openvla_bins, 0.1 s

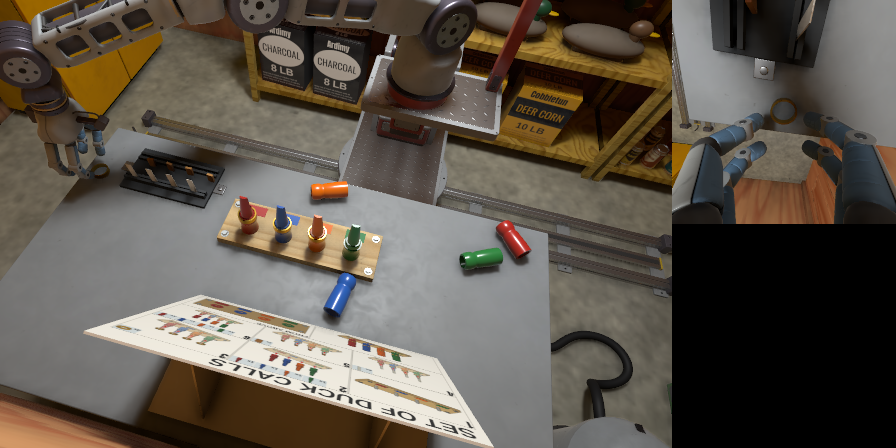R -524 -133 853, -12 52 84, -7 84 -53, 43, tips 18 -30 147, 18 30 147, -18 29 146, -18 -29 146. Camera 1583, 6 -53 -85

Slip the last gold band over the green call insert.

127 131 132 128 128 128 88 128 128 128 128 128 128 128 128 128 128 128 128
